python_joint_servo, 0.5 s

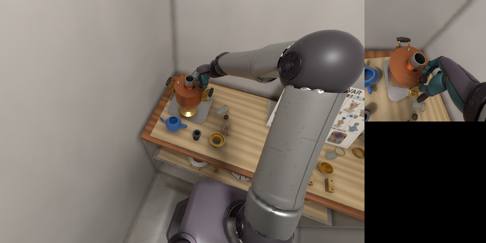R joints -16 37 12 93 16 16 -33, 568 290 256, 0 0 -100, 73 68 0, 29, tips 15 25 124, 24 69 126, 6 69 125, -10 41 66, -22 39 59. Torso joints 748. Base. Camera 6 179 858, 48 18 -86, 35 -94 0
arm.servo_j([-0.276, 0.643, 0.215, 1.624, 0.273, 0.281, -0.583])
arm.gripper.move(0.029)
arm.move_thumb(0.015, 0.025, 0.124)
arm.move_index(0.024, 0.069, 0.126)
arm.move_middle(0.006, 0.069, 0.125)
arm.move_ring(-0.010, 0.041, 0.066)
arm.move_little(-0.022, 0.039, 0.059)
torso.move(0.748)
base.move(0.000, 0.000, 0.000)

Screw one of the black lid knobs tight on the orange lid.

arm.servo_j([-0.280, 0.640, 0.208, 1.627, 0.274, 0.279, -0.575])
arm.gripper.move(0.018)
arm.move_thumb(0.015, 0.030, 0.124)
arm.move_index(0.024, 0.062, 0.125)
arm.move_middle(0.006, 0.064, 0.125)
arm.move_little(-0.021, 0.039, 0.059)
